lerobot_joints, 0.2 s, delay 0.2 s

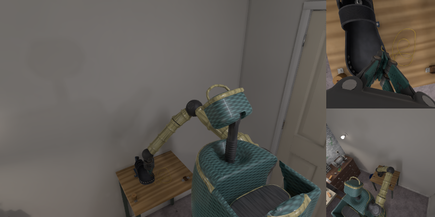R joints 105 -4 44 91 -89 -50 116, 726 155 131, 25 -10 -96, -37 -93 0, 1. Torso joints 789. Camera -470 522 1313, 82 -35 -45, -42 -91 -5
{"j1.pos": 105.2, "j2.pos": -4.3, "j3.pos": 43.9, "j4.pos": 91.1, "j5.pos": -89.5, "j6.pos": -49.6, "j7.pos": 115.5, "grip.pos": 1, "t1.pos": 789.4}

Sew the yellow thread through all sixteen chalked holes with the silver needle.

{"j1.pos": 103.5, "j2.pos": -2.3, "j3.pos": 45.7, "j4.pos": 90.2, "j5.pos": -90.8, "j6.pos": -43.6, "j7.pos": 84.5, "grip.pos": 0, "t1.pos": 791.2}
